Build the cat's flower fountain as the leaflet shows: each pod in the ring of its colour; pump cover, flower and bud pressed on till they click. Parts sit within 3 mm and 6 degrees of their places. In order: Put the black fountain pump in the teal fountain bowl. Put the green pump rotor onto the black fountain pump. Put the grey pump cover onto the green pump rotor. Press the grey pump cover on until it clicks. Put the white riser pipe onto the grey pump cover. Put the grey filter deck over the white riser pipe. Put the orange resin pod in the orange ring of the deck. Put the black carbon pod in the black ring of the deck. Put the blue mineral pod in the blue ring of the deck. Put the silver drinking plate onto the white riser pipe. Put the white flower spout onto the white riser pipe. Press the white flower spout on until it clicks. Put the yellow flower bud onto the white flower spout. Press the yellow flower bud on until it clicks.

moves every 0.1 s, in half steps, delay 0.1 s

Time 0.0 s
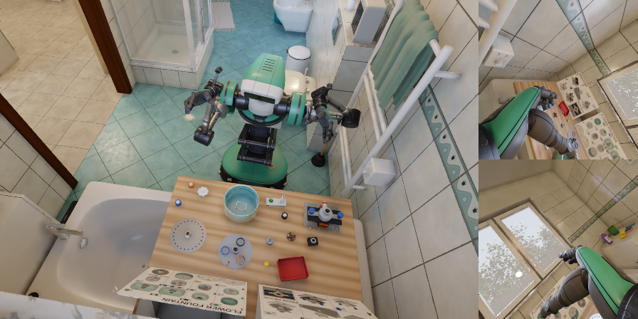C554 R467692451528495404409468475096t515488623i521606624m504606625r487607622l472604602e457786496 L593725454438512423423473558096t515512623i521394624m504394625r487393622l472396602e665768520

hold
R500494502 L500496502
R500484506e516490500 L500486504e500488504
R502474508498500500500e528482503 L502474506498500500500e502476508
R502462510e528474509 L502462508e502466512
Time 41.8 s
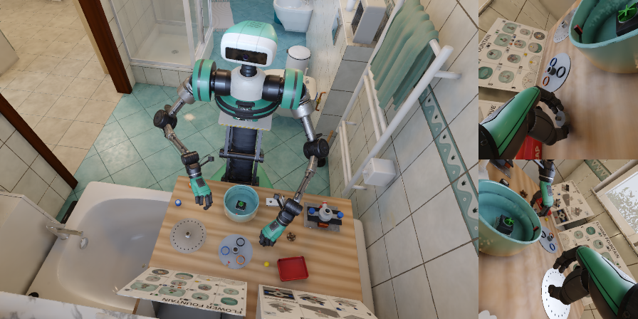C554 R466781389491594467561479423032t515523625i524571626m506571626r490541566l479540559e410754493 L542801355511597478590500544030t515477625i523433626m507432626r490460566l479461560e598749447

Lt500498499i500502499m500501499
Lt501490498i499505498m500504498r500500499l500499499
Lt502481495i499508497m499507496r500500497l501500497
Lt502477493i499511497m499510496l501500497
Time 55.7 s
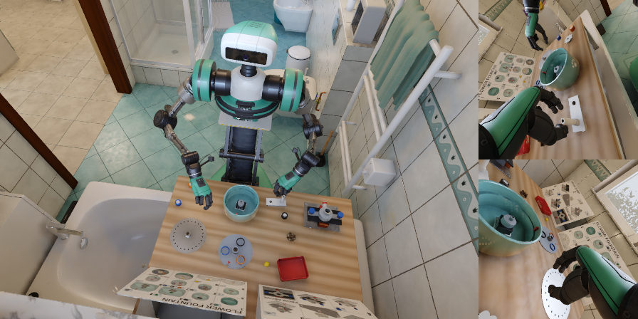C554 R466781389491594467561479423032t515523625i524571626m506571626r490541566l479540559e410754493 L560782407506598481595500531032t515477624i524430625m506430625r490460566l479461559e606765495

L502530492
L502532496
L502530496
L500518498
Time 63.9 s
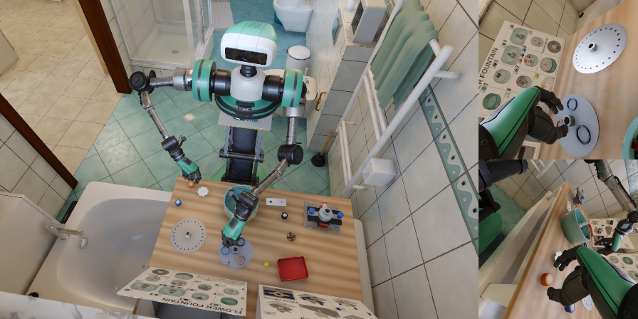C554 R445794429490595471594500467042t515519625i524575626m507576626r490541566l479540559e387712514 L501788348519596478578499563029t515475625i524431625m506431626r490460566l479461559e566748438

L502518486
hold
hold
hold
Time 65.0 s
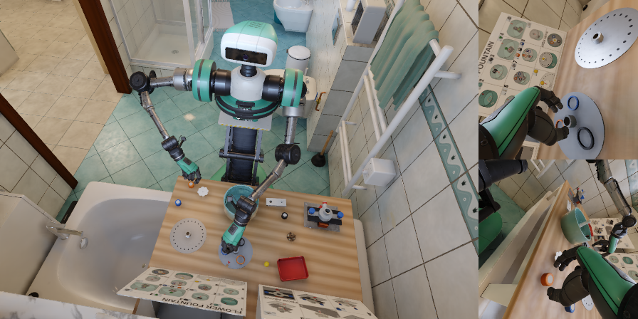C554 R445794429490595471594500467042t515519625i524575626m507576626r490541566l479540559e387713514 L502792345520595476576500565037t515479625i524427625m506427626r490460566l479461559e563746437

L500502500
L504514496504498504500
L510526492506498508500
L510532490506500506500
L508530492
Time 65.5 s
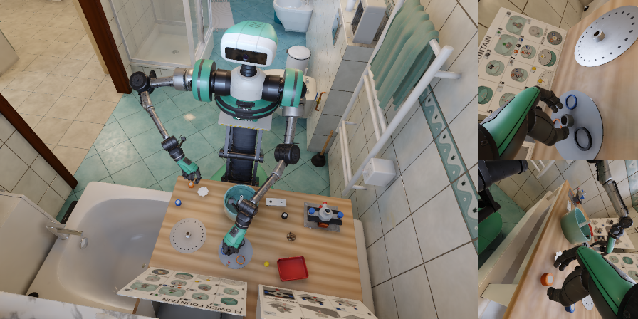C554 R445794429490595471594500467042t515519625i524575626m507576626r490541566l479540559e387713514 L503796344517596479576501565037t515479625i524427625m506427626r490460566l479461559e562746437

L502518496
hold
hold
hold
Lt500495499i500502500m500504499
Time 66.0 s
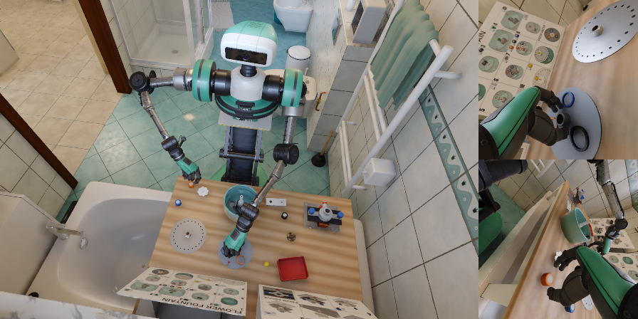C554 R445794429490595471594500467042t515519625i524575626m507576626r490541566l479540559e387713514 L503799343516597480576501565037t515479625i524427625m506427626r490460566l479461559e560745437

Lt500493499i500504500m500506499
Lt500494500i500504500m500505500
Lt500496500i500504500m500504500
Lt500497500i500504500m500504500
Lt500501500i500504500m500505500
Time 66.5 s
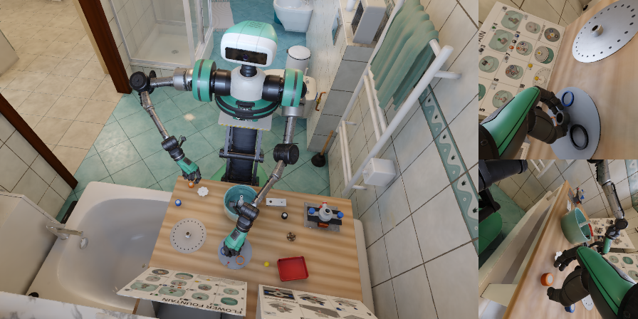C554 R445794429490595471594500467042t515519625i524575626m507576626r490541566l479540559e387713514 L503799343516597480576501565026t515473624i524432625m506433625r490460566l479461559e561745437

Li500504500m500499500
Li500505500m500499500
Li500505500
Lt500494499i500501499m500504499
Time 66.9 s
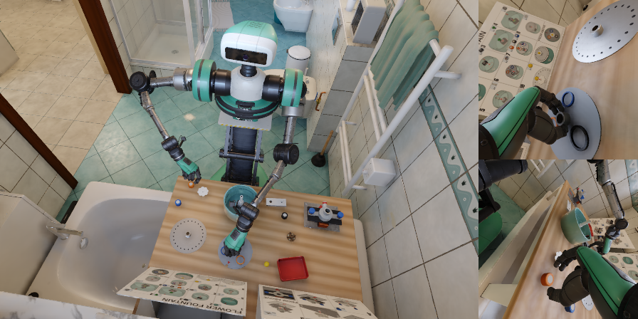C554 R445794429490595471594500467042t515519625i524575626m507576626r490541566l479540559e387713514 L503799343516597480576501565026t515475625i524437626m506433625r490460566l479461559e561745437

Lt501488497i499502498m500506498r500499498l500499498
Lt501488497r500500497l501500497
L500494500i499505499m500505498r500500497l501500497
L502472502t501488497i499506499m499506498r500500497l501500497
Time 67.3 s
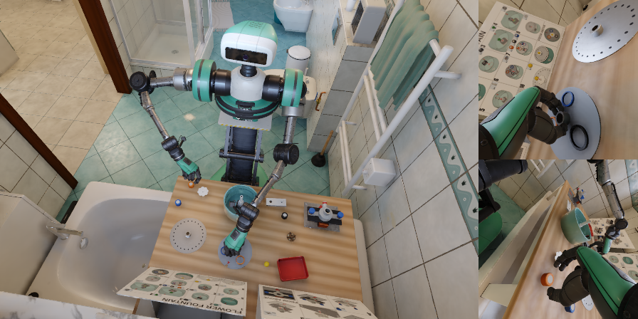C554 R445794429490595471594500467042t515519625i524575626m507576626r490541566l479540559e387713514 L503799343516597480576501565022t515473624i524436625m507435625r490460563l479461557e561745437

L502446508500498500500t501486496i499508498m499508497r500500497
L503424524500496500500r500500497l500500498
L505414542500494500500t501484496i499508498m500508497r500500497l500500498
L508418558500492500500t501482495i499509497m500509497l500500498e548512507
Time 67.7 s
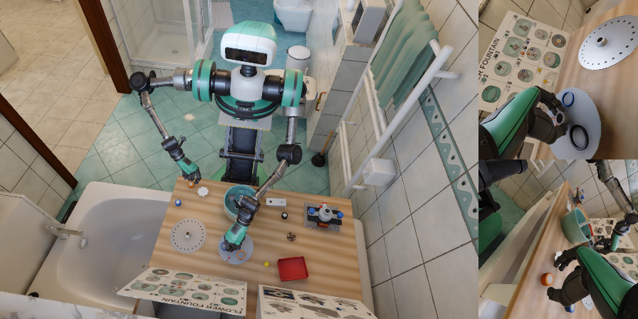C554 R445794429490595471594500467042t515519625i524575626m507576626r490541566l479540559e387713514 L503786346517597480575501567021t515472624i524436625m506435625r490460560l479461554e565746437

L508428570500492500500t502480494i498510497m500510496r500499498l500499498e554506504
L508442582502492500500e548510511
L511450588502490500500r500499499l500499499
L511458592502490500500i499510497r499499499l500499499
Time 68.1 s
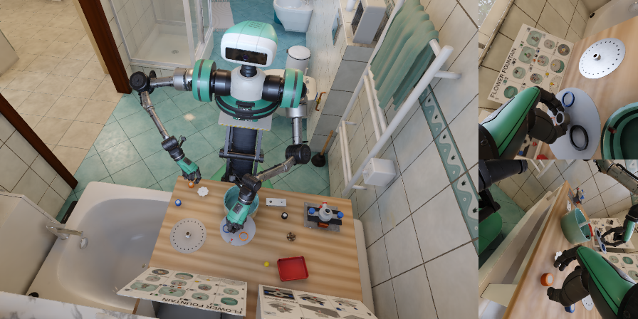C554 R445794429490595471594500467042t515519625i524575626m507576626r490541566l479540559e387713514 L505772363517597480570502571021t515472624i523437625m506436625r490459558l479460552e576749439

L509464594504490498500
L511474598504490498500
L511484598502490500500r500499499l500499499
L509496588502492500500
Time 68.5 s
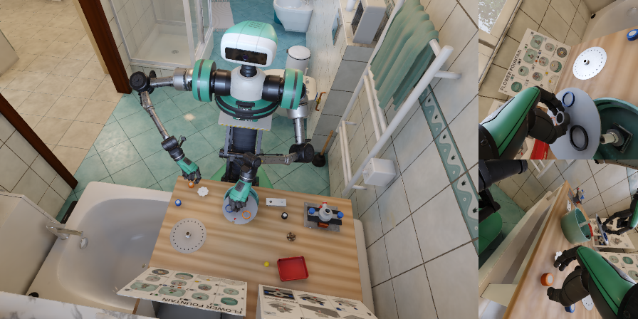C554 R445794429490595471594500467042t515519625i524575626m507576626r490541566l479540559e387713514 L507765384519597482565502576021t515472624i524437625m506436625r490458557l478459551e582754445

L506508576502494498500
L505522550502494498500
L503530528
L500520512
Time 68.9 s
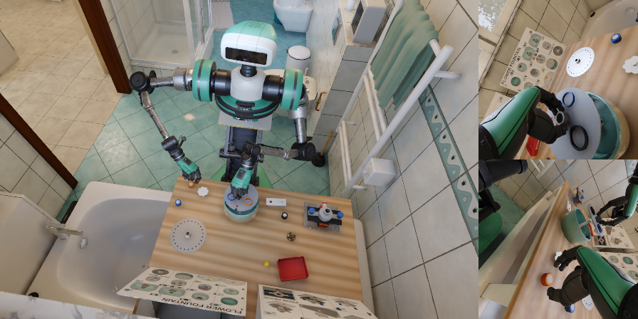C554 R445794429490595471594500467042t515519625i524575626m507576626r490541566l479540559e387713514 L509769398520597483561501579021t515472624i524437625m506436625r490458556l478458550e586759452

hold
L500500500
L500500500
R500502500 L500500500
R500514494502500500500 L502504500502498502500
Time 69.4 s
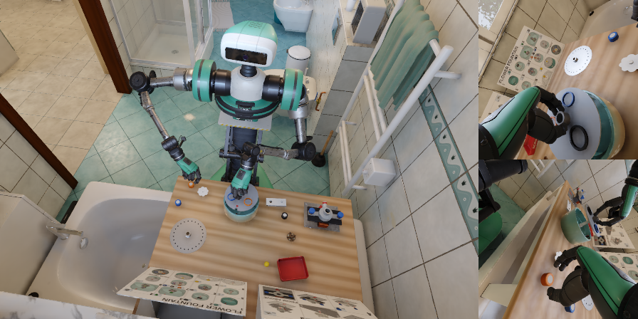C554 R445794429490595471594500467042t515519625i524575626m507576626r490541566l479540559e387713514 L509770398520597484561501579021t515472624i524437625m506436625r490458556l478458550e586759452

R500528490504500500500 L504508500504496506500
R500534490 L504506500
R498530490
R498518496
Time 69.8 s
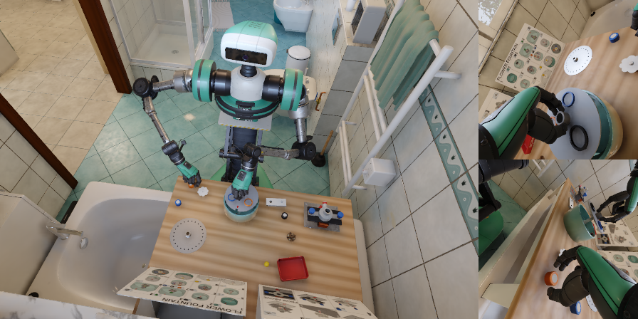C554 R445800427490596473594500467042t515519625i524575626m507576626r490541566l479540559e388721514 L509771398517597486560501580021t515472624i524437625m506436625r490458556l478458550e587760454

hold
hold
hold
L500506502
L500514502
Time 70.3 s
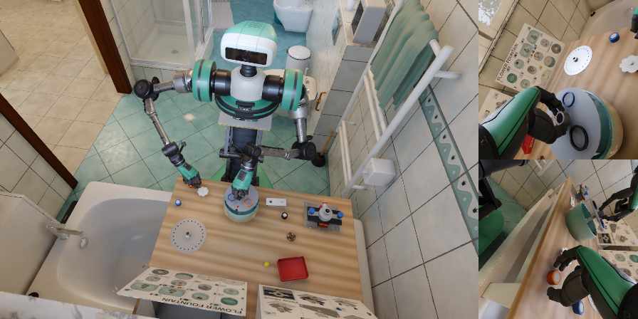C554 R445801427490596472594500467042t515519625i524575626m507576626r490541566l479540559e389724514 L509771398517597486560501580021t515472624i524437625m506436625r490458556l478458550e587760454

L500520500
L500524500
L500528500
L500526500
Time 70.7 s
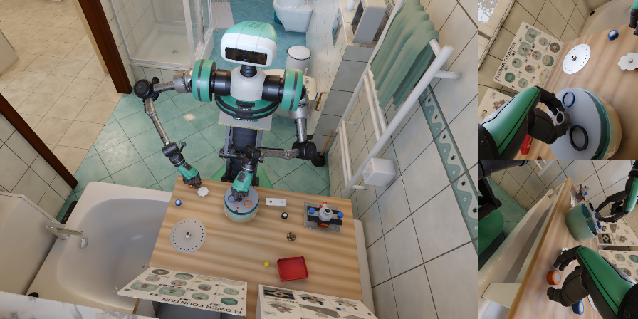C554 R445801427490596472594500467042t515519625i524575626m507576626r490541566l479540559e389724514 L509775398518597486560501580021t515472624i524437625m506436625r490458556l478458550e587761455

L500514502
L500504502
hold
hold
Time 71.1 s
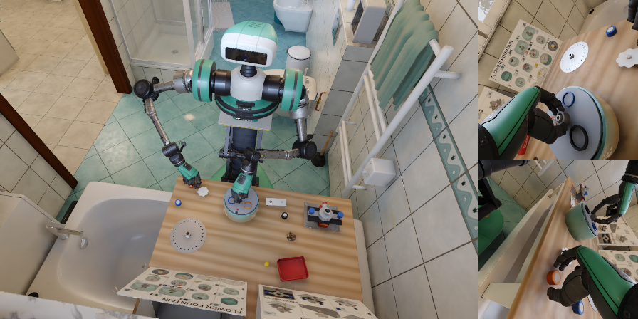C554 R445801427490596472594500467042t515519625i524575626m507576626r490541566l479540559e389724514 L509779398517597486560501580021t515472624i524437625m506436625r490458556l478458550e588762457

L500504500
L500508500
L500512500
L500514500
L500516500
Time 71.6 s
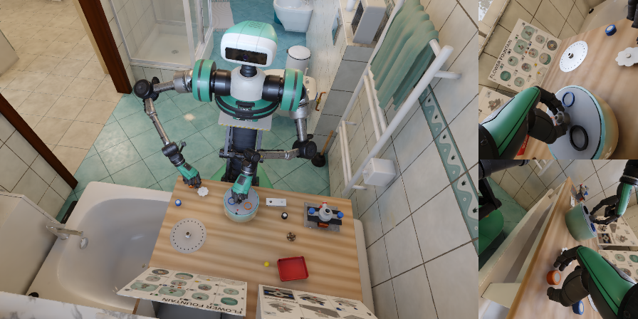C554 R445801427490596472594500467042t515519625i524575626m507576626r490541566l479540559e389724514 L509781398518597486560501580021t515472624i524437625m506436625r490458556l478458550e588762457

L500516500
L500510500
hold
hold
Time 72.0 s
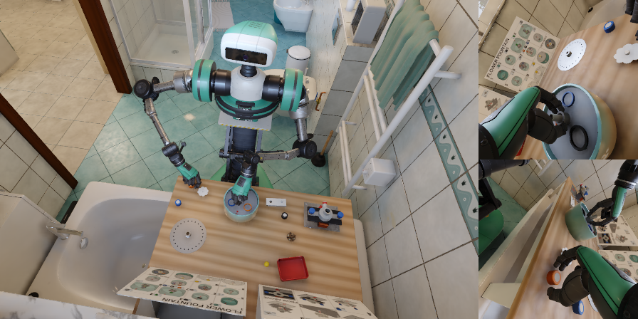C554 R445801427490596472594500467042t515519625i524575626m507576626r490541566l479540559e389724514 L509784398517597486560501580021t515472624i524437625m506436625r490458556l478458550e589762459

hold
L500504500
L500510500
L500512500
L500510500
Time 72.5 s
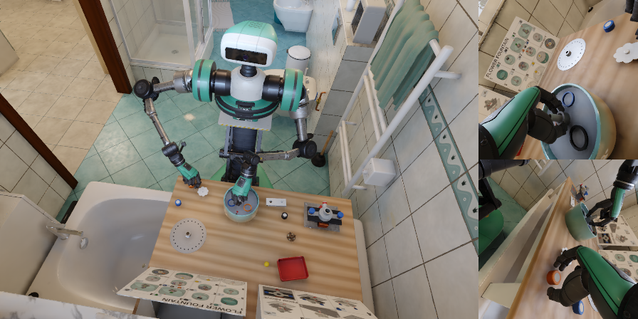C554 R445801427490596472594500467042t515519625i524575626m507576626r490541566l479540559e389724514 L509786398517597486560501580021t515472624i524437625m506436625r490458556l478458550e589763459

hold
hold
hold
Rt500507500i500494500m500494500 L500500502t501490497i499505498m500505498
Lt500501500i500501500m500501500
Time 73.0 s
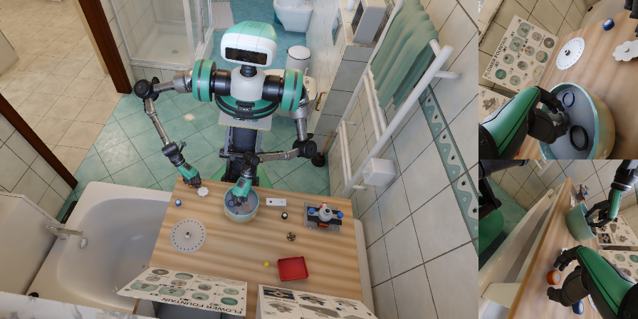C554 R445801427490596472594500467042t515519625i524575626m507576626r490541566l479540559e389724514 L509787398517597486560501580021t515472624i524437625m506436625r490458556l478458550e589763459

Rt500506500i500494500m500494500 Li500499500m500499500
Rt500505500i500494500m500494500 Lt500501500i500498500m500498500
Rt500504500i500494500m500494500 Lt500501500i500497500m500498500
Rt500505500i500494500m500494500 Lt500502500i500497500m500497500
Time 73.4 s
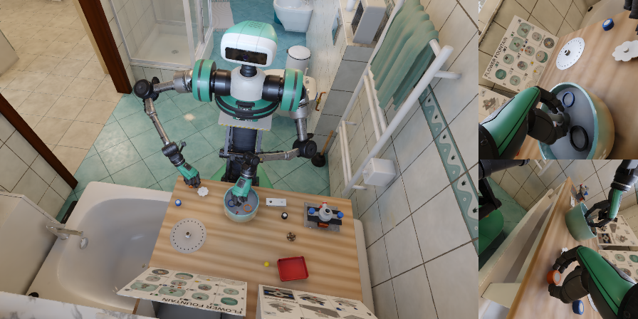C554 R445801427490596472594500467027t515526625i524568626m507568626r490541566l479540559e389724514 L509787398517597486560501580025t515475624i524435625m506434625r490458556l478458550e589763460

Rt500504499i500498499m500498499 Lt500506500i500493500m500493500r500500503l500502503
Rt501509498i499497499m499497498r500500498l500500499 Lt500505500m500494500r500501504l500501503
Rt501513496i499495498m499495497r500500497l500500497 Lt500503500i500495500r500502507l501502506
Ll501501503
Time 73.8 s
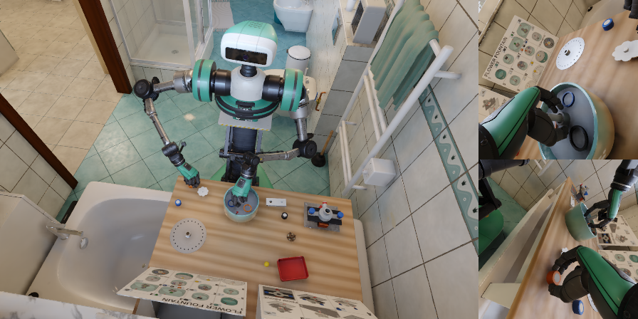C554 R445801427490596472594500467024t515527625i524566626m506566626r490541565l479540559e389724514 L509787398517597486560501580037t515480624i524428625m506427625r490459559l478459553e589763460

R506486496500496500500t501513497i499493498m500493498r500500497l501500498 L500488500r500500504
R516462490500492500500r500500497l501501498 L498466500500502502500r500500502l500500502
R535440481500488500500l501501498 L514454484498508500500r500500502
R557430470500482500500r500500497l500500498 L543458459498516498500r500500502
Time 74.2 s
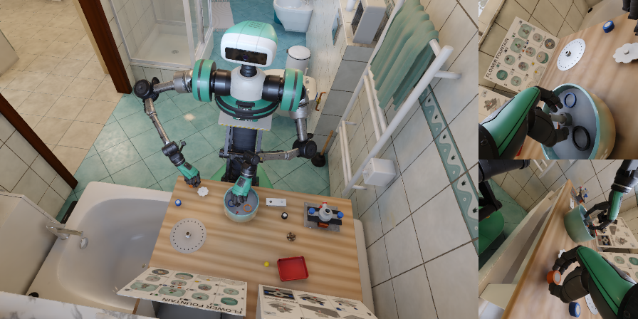C554 R446797426491596472595500470023t515527624i524566625m506566626r490540562l479540556e389724513 L509783398517598486560501580038t515480624i524427625m506427625r490459564l478460556e589763459

R571428462500478500500l500500498 L570472444498520498500l500500502
R577432458500476500500r500501497l500500498 L589484447498522498500
R581436458500474500500 L597496461498524498500e586458513
R583440456500474500500r500501498l500501498 L601504477496524496500l501500501
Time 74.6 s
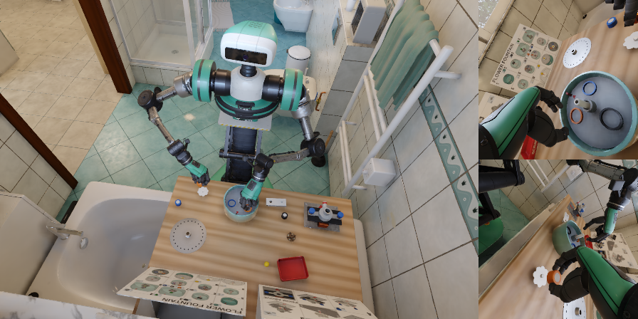C554 R460783418495596471599500485023t515527625i524566625m506566626r490541559l479540553e394736503 L522777388516597482571501571038t515480624i524427625m506427625r490460566l478461559e600756457

R583444456500476500500 L602514491496522496500
R585448456500476500500 L600522503498522498500
R589452453500474500500t500512497r499501499 L596532513498522498500
R591458451500474500500 L591544521498522498500
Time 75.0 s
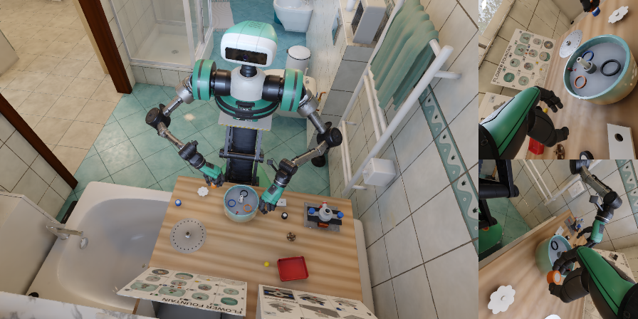C554 R479771409501596471600500504023t515527625i524566625m506566626r491541557l479541551e406745482 L544780386515596477582501557038t515480624i524427625m506427625r490459566l479461560e619746465

R593470449500476498500 L575554518498518498500
R593480449500476498500 L552558508498514498500
R591500451498474500500 L530546501500508498500
R587526451498474500500 L512522500500504498500
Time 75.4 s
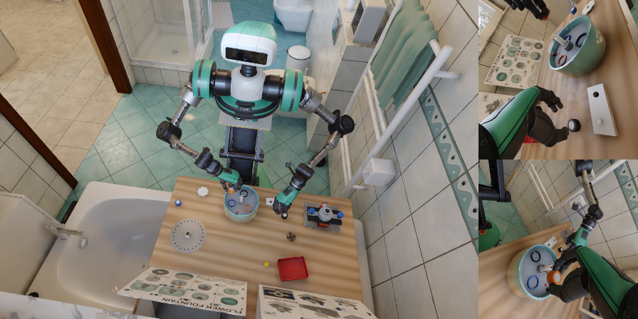C554 R500764398507596473597500523023t515527625i524565625m506566626r490542556l478541551e423744461 L560791389513595473589501545038t515480624i524427625m506427625r490459566l479461560e630736475

R571552460498478498500
R545572475498482498500
R524576487498488498500
R508566496498492498500
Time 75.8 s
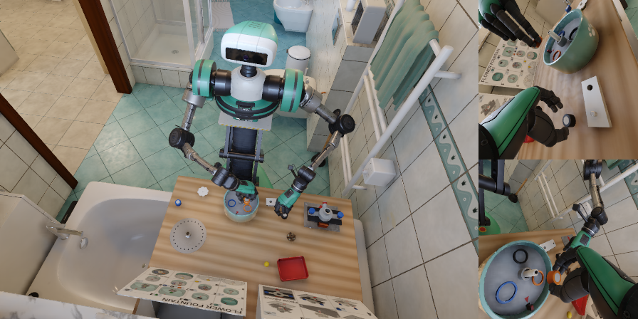C554 R516774390511596474592500540023t515527625i524565625m506566626r490542556l478541551e439744453 L562794389513595473590500543038t515480624i524427625m506427625r490459566l479461560e631736475

R500544500
hold
R498502500500500500500
hold
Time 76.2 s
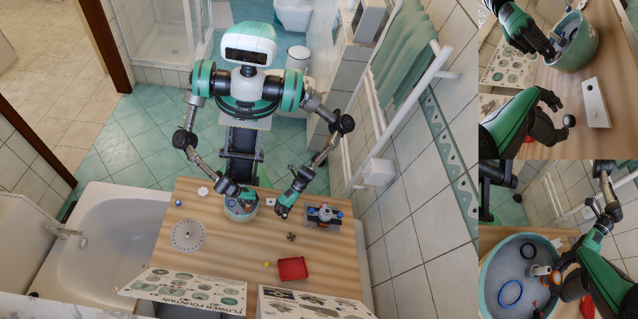C554 R517784389513596474590500543023t515527625i524565625m506566626r490542556l478541551e441746454 L562794389513595473590500543038t515480624i524427625m506427625r490459566l479461560e631736475

R500500500
R500502500 L500508498t500502500i500498500m500498500
R500506500502500502500 L502522492502500502500
R502508500 L504530490504500502500
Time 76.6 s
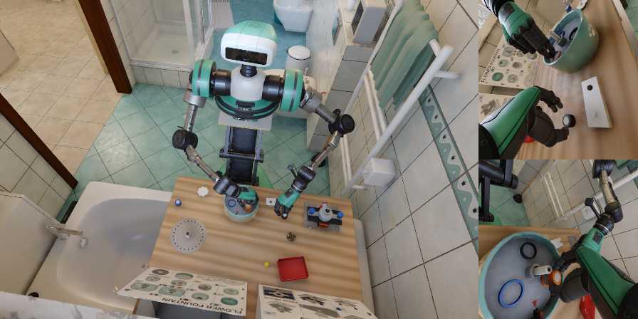C554 R517784389513596474590500543023t515527625i524565625m506566626r490542556l478541551e441746454 L562794389513595473590500543039t515480624i524426625m506426625r490459566l479461560e630737475

R502510500502500502500 L504532490
R500510500 L504524494
R500510500 L502510498
R500508502
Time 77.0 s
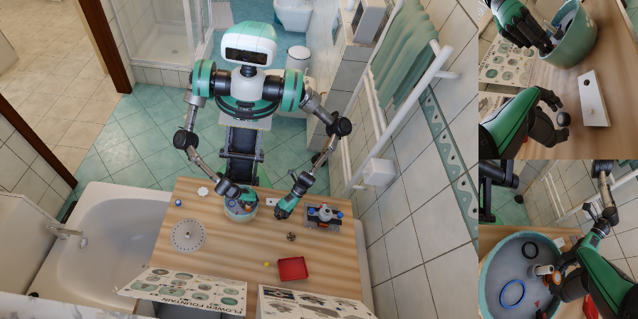C554 R517786389511596475590500543023t515527625i524565625m506566626r490542556l478541551e443746453 L562801387512596475590500543042t515482624i524425625m506425625r490459566l479461560e628740474

hold
hold
hold
Rt500506499i499497500m500497499 Lt500495500i500504500m500505500
Rt501500500i500499500m500499500
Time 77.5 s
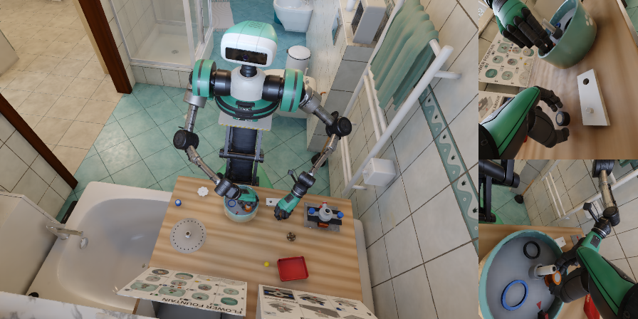C554 R517787389511596475590500543023t515527625i524565625m506566626r490542556l478541551e443747454 L562801387512596474590500543042t515482624i524425625m506425625r490459566l479461560e628740474

Rt500499500i500501500m500501500 Lt500495500i500504500m500505500
Rt500499500i500502500m500502500 Lt500496500i500504500m500505500
Rt500499500i500503500m500503500 Lt500496500i500504500m500505500
Rt500498500i500503500m500503500 Li500504500m500505500
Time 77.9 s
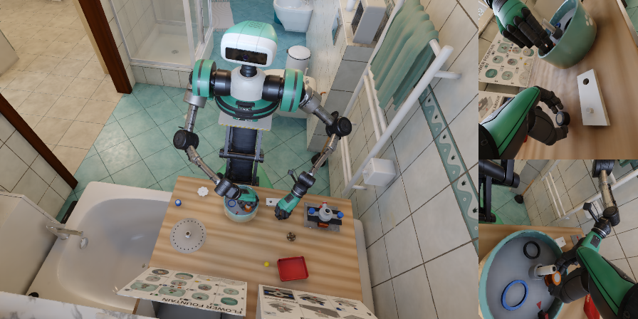C554 R517787389511596475590500543027t515525625i524567626m506568626r490542556l478541551e443747454 L562801387512596474590500543029t515475624i524431625m506432625r490459566l479461560e628740474

Rt500493500i500507500m500507500r500500503l500500502 Lt500499500i500504500m500502500
Rt500494499m500506499r500499504l500499503 Lt500501500i500504500m500500499
Rr500497504l501498506 Li500504500
Rt500499500r500499505 Lt500499500i499500500m500501500
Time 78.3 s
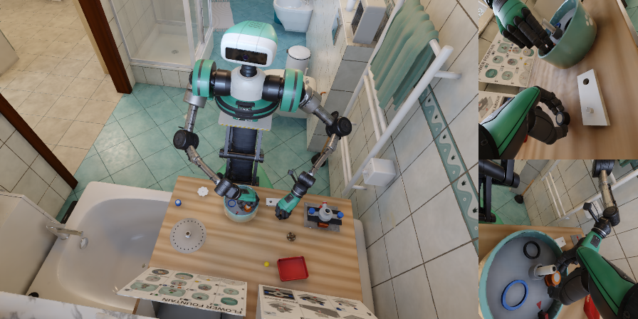C554 R517787389511596475590500543039t515520625i524574626m506574626r490542559l478541553e443747454 L562801387512596474590500543026t515475624i524435625m506434625r490459566l479461560e628740474

Rr500500504l500500503 Lt501493499i499501500m500503500r500500499l500500499
Rr500501503l500500502 Lt501491498i499501499m500504499r500500497l500500497
R498488504500502500500m500499500r500500502l500500502 Lt501493499m500503499
R494466510500504500500r500500502 Li500503499m500504499r500500497l500500497
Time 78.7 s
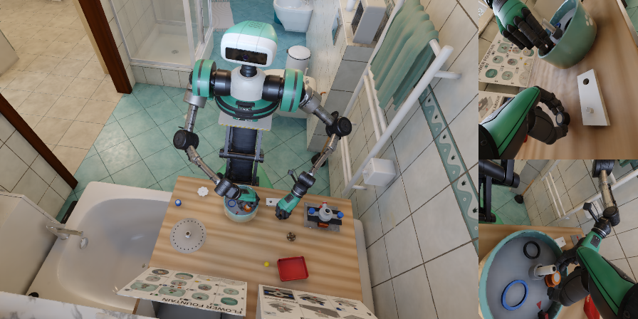C554 R517787389511596475590500543041t515519625i524575626m506575625r490541564l478540558e443747454 L562801387512596474590500543025t515474624i524435625m506434625r490459565l479461559e628740474

R486446514500514500500 L494486502500502500500t500493498i500504499r500500497
R477436521498528500500r500500501 L484462508500506500500r500500497l501499498
R463438523498536500500 L464442517500512500500t500491498i499504499m500505498r500500497l501499498
R447448524500536500500 L441432528500520500500r500500497l500499498
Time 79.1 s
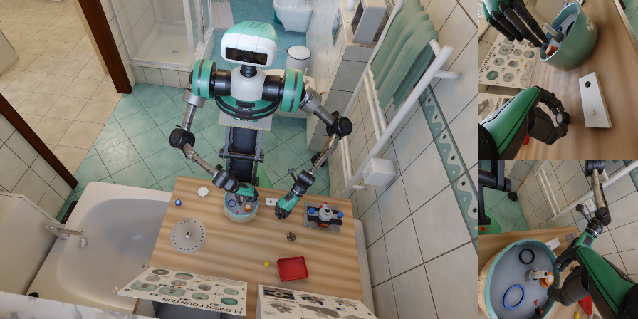C554 R514777392508596473595501532040t515519625i524575626m506574625r490541566l478540559e436747456 L561797388512596474591500541024t515474624i524435625m506434626r490460561l479460555e629739474

R435462522500536500500 L425434536500524500500l500500498
R426478518500538500500 L417440538500524500500t500490498i500505499r500499498l500500498
R422492516500538500500 L413446541500524500500t500489498m500506498r500499498l500499498
R422500514500538500500 L409452543500526500500
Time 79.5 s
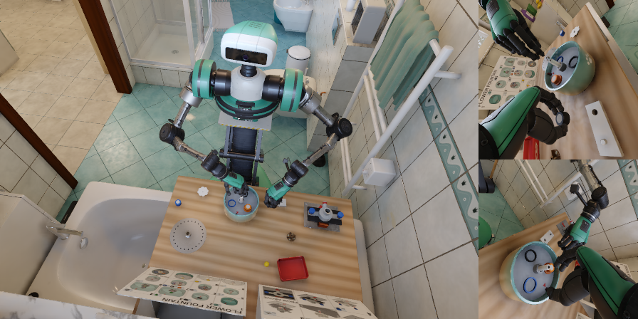C554 R500768396501596471600501504040t515519625i524575626m506574625r490540566l479540559e423747464 L546783395507596472597500526024t515474624i524435625m506435625r490459558l479460553e627739470

R422508512500538500500 L407462545502526500500r499499499l500499499
R422514510500536502500e448490556 L405470545502526502500
R422518508500536502500 L411490543500526502500
R422520506500538500500 L423514538500524500500r500498499
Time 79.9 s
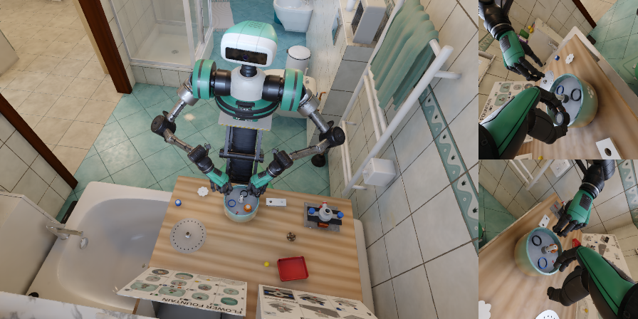C554 R480770399491596472596501473040t515519625i524575626m506574625r490540566l479540559e408746479 L523774405501596471600500504024t515474624i524436625m507435625r490458557l478458551e615747459

R424524506500538500500 L447532528500516500500
R426526506498538502500 L472542513500510500500
R426530506498538502500 L490536506
R426532506500536502500 L500518502500502502500
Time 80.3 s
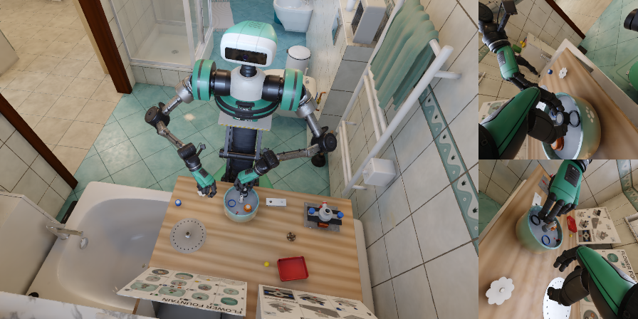C554 R463775401483595475584501446040t515519625i524575626m506574625r490540566l479540559e401743492 L513782410499596472600499493024t515474624i524436625m507435625r490457556l478458551e609751459

R428534504500536500500 L502504500
R428538502498538500500 Lt501488497
R430540502498538502500
R432542502500538502500
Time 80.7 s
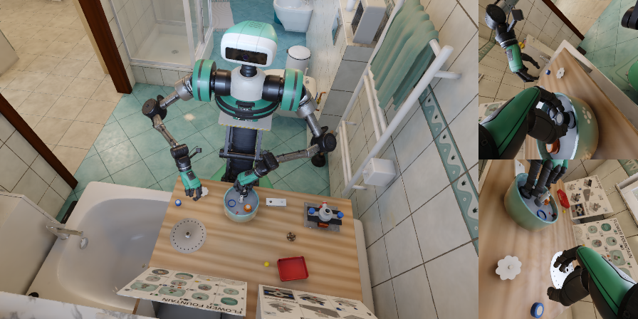C554 R447783402477595480566500425040t515519625i524575626m506574625r490540566l479540559e397741501 L513783410498596471600500492024t515474624i524436625m507435625r490457556l478458551e610751459

R440544500500536502500
R454544499498530502500
R470532499498520502500
R488514498
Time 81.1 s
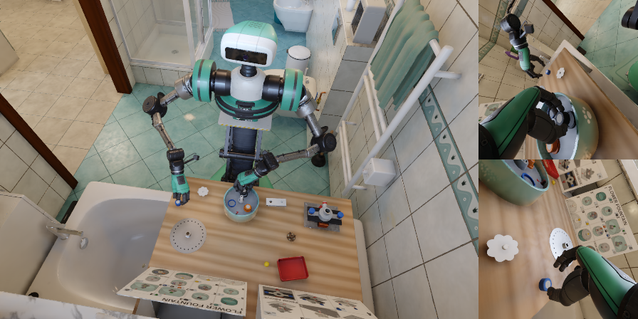C554 R435793402472595486546500411040t515519625i524575626m506574625r490540566l479540559e398743504 L513783410498596471600500493023t515473624i524436625m507435625r490457556l478458551e610751459

R498502500500502500500
hold
hold
R496516498502500498500t500499500m500501500 L500504500
